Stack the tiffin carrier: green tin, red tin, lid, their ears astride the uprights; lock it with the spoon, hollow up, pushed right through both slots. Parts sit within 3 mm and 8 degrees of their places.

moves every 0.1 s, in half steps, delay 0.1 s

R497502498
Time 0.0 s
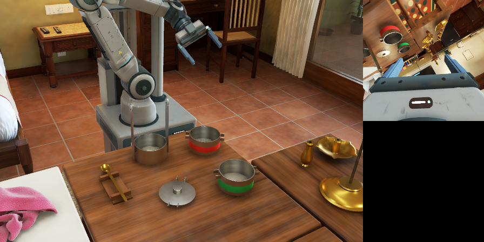C529 R525610573558552437581457539110e414558560

B495500500
B482500500
B465500500
B453500501
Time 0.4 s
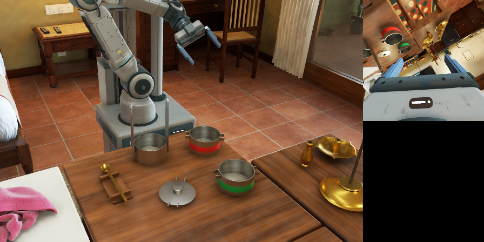C529 R523610576558552437581457539110e413558562

B451500502
B459500502
B475500501
R498502496
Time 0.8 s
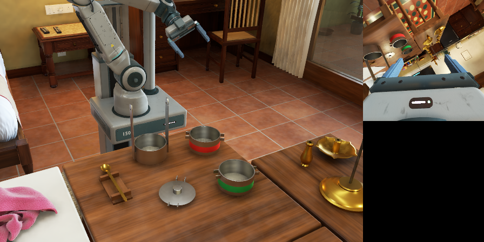C529 R514609593558551437581457540110e404558578

R499502494
hold
hold
hold
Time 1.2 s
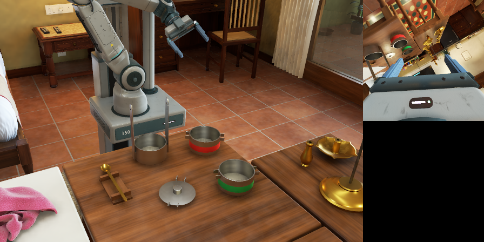C529 R514610593558551437581457540110e403558579

hold
R516508477505508496460
R534512453512516491460
R555516429518522486460
R564516418521526483460
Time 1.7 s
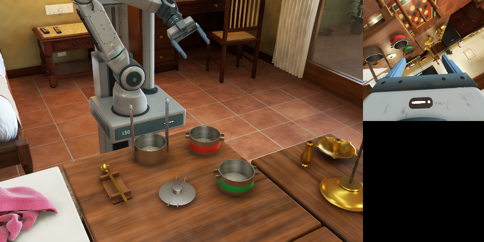C529 R518611589556552436582454534080e405557582

R568518409523530483500
R572518407523532483500
R572518407523532483500
R572518407522532482500
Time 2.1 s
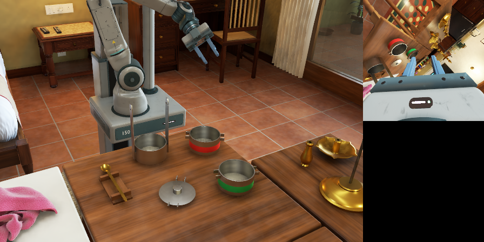C529 R532614572549557434581442509040e416552590

R572520407522532482500
R569520407523532480500
R568522406526534480500
R563524402529536479500
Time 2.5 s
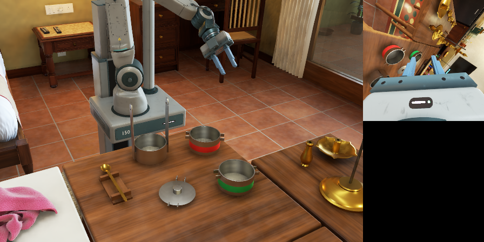C529 R546618554541562433572433482040e435548595

R557526397530540478500
R551526395532544474500
R542528396534548473500
R534530397535548471500e626528484
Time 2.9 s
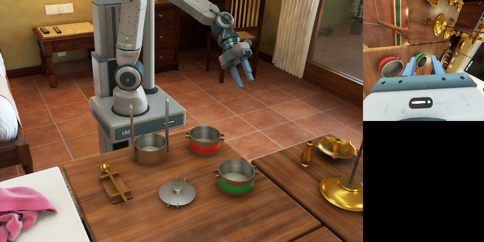C529 R559623535533570437553431450040e456548595

R523532402536548473500
R514530407536548473500
R503530411536548473500
R496530416535548471500
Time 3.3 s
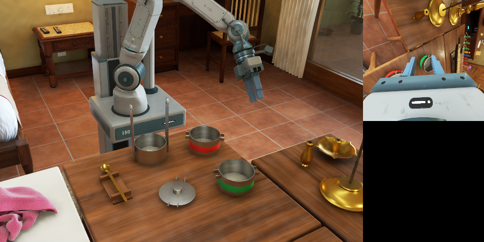C529 R565629516527580446518441422040e473553590

R488530420536548473500
R483530424536548473500
R475530425536548473500
R468530430536548473500
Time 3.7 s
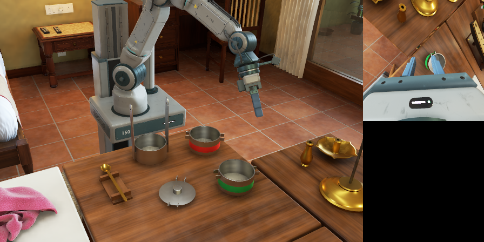C529 R564634500526587458480463409040e481557579

R463528436535546474500
R464524445531542476500
R472520458523532483500
R478514470515522487500
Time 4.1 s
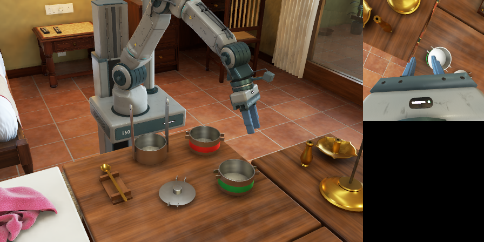C529 R558639487531591471447491415040e482561567

R488510486508510493500
R494504495
hold
R498502499500500500500
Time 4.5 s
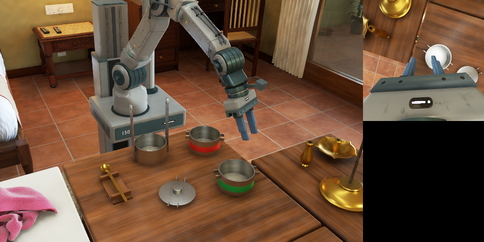C529 R555641483533591474439500421040e481562564

hold
R497506498
R497520498e523524510
R497538498e523542510
R498554499e523554510
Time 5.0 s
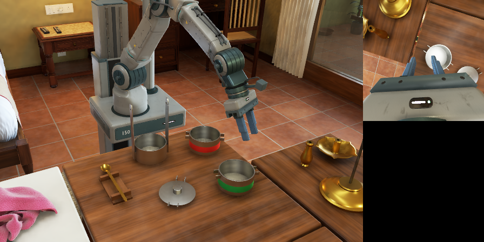C529 R555642483533591474439500421040e482563564

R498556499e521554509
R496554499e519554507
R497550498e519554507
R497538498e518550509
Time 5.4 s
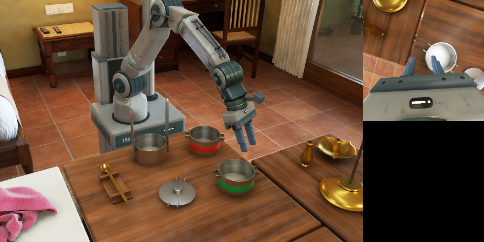C529 R555653483533591474439500421040e482573564

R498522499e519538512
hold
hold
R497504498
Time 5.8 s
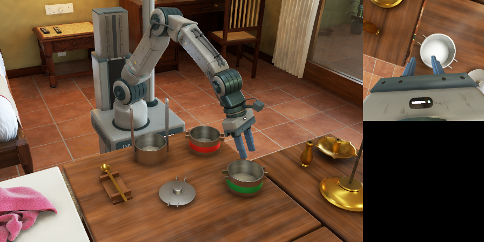C529 R555657483533591474439500421040e482580564

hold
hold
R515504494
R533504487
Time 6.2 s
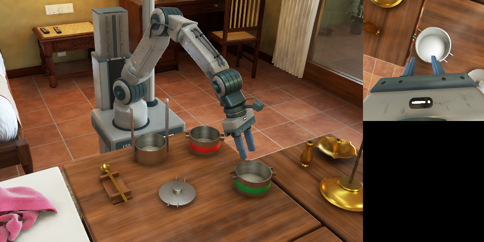C529 R555658483533591474439500421040e482579564

R549506485
R549504485501498498500
R541504486
R526504490
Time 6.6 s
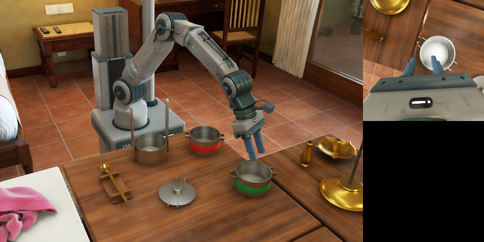C529 R564658481533591475439500421040e487584561

R514502495
R507502498498500499500
hold
hold
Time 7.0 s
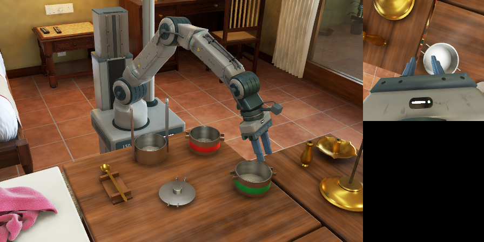C529 R568658480534591475440500420040e490586559

hold
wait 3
R494504498
hold
hold
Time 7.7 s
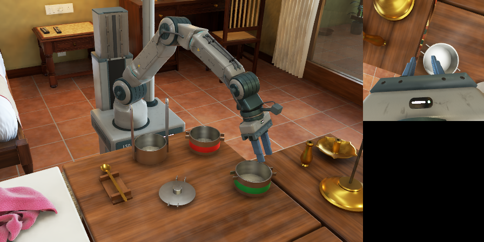C529 R568658480534590474440500420040e490586560

hold
R498522499
R498540499
R498556499
R497554500
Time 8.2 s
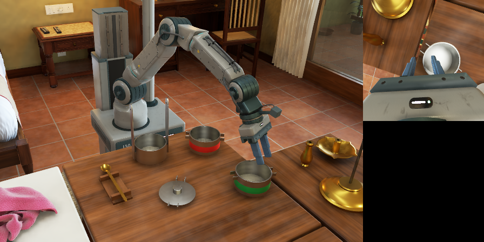C529 R568662480534591474440500420040e490587559

R496546499
R497536500
R497520498
R498512499
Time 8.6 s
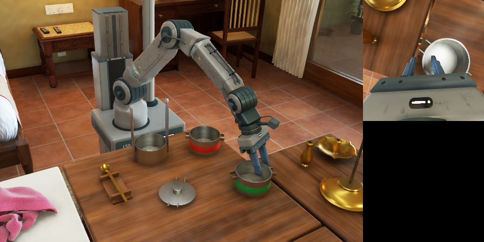C529 R568671480534590474440500420040e491588557

R497504498
hold
hold
R497502498500500500460
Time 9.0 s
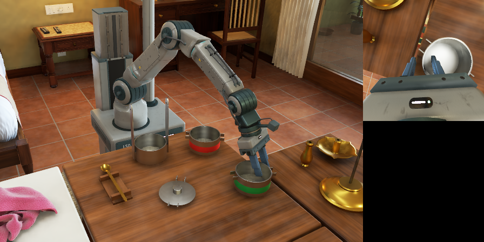C529 R568672480534590474440500420040e492589557

hold
hold
hold
R497488500
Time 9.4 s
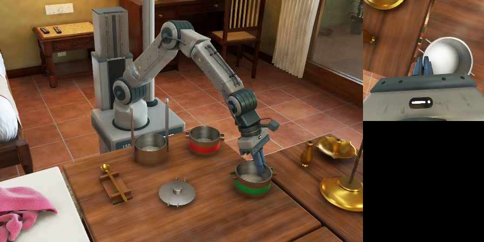C529 R568672480534590474439500420005e492589557

R498460499
R498424499500500500500
R497396498
R497384498
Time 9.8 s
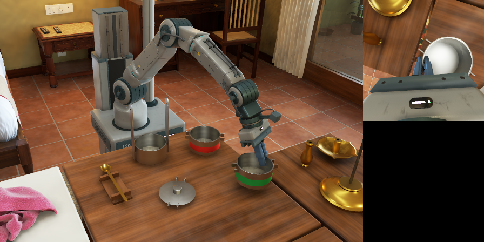C529 R568661480534591475439500420005e490587558

R497380498
R496382499
R493382502
R471392511500498500500
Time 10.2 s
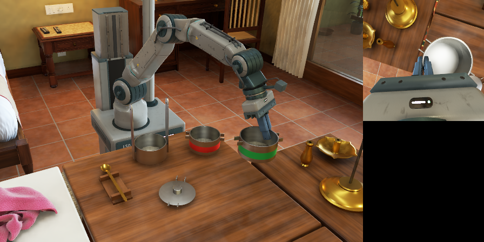C529 R568637480534591475439500420005e487584560

R443412524500496500500
R416436536500492500500
R399460546500490500500
R394476549502490501500
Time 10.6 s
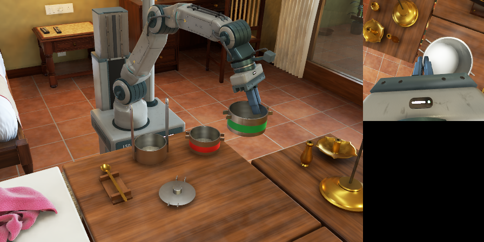C529 R556620486535590476442500418005e479578565

R390482551502492501500
R390480551500492503500
R390480551500490503500
R389480548500490503500
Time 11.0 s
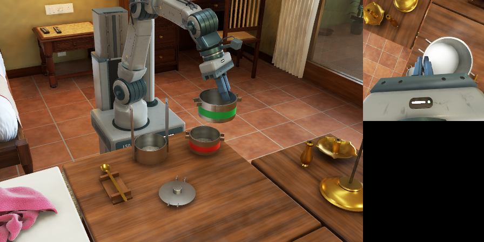C529 R534616496536591478447500415005e462568578

R389482548502490501500
R391480550502490501500
R391478550502492501500
R389480548500492503500
